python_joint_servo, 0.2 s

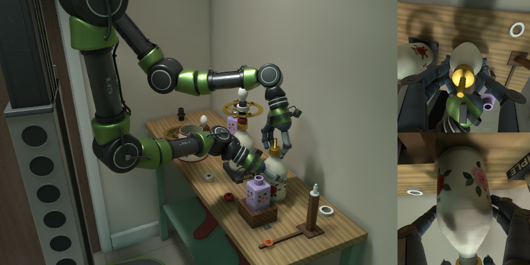R joints -23 -5 86 -61 -55 -37, 582 -112 93, 75 20 -63, -26 97 1, 84, tips 0 -50 145, 12 51 146, -12 51 147. L joints -29 31 68 27 -76 128, 587 -110 184, -2 8 -100, 17 -98 -8, 49, tips 0 34 146, 12 -33 147, -12 -32 147. Torso joints 698. Base. Camera 90 -1108 792, 21 87 -44, 97 -25 -3
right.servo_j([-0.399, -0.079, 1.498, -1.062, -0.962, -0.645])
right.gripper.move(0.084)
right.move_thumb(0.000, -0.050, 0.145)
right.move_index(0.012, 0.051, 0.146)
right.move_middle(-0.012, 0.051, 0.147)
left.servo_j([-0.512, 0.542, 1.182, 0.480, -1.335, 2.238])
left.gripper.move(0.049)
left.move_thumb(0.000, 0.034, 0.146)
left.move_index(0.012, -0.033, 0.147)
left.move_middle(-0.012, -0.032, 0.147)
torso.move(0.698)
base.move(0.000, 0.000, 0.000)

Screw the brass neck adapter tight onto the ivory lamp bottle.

right.servo_j([-0.399, -0.080, 1.499, -1.063, -0.962, -0.644])
right.gripper.move(0.070)
right.move_thumb(0.000, -0.021, 0.141)
right.move_index(0.012, 0.026, 0.145)
right.move_middle(-0.012, 0.028, 0.145)
left.servo_j([-0.558, 0.485, 1.278, 0.153, -1.153, 2.888])
left.move_index(0.012, -0.032, 0.147)
